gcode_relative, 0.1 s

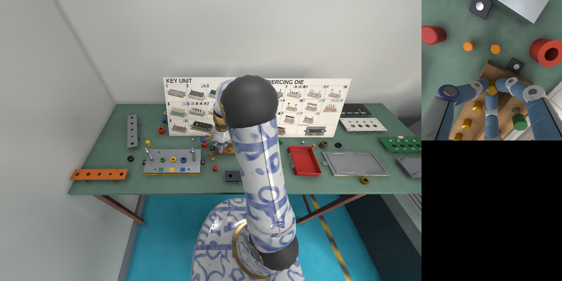R 472 104 41, 0 -1 -100, 100 -3 0, 10, tips 0 -13 147, 12 8 147, -11 6 146. Base. Camera 16 151 687, 61 0 -79, 0 -100 0

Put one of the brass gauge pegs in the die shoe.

G91 G1 X0.0 Y0.8 Z14.3 A0.0 B0.0 C0.0 S0.0
M100 (thumb) 0.0 -2.0 1.0
M100 (index) 2.0 1.0 1.0
M100 (middle) -2.0 1.0 1.0
